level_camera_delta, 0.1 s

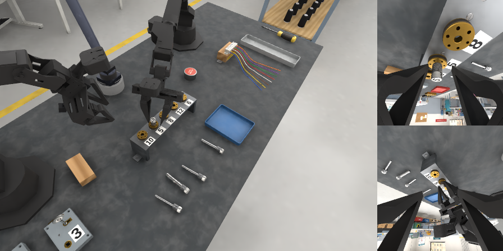R -171 429 367, 50 83 26, -43 -2 90, 56. L -65 543 429, -10 84 -53, 98 -1 -21, 37. Camera 637, 6 79 61, 100 -8 0

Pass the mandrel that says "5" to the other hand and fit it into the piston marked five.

R500500500 L499501506503500500517
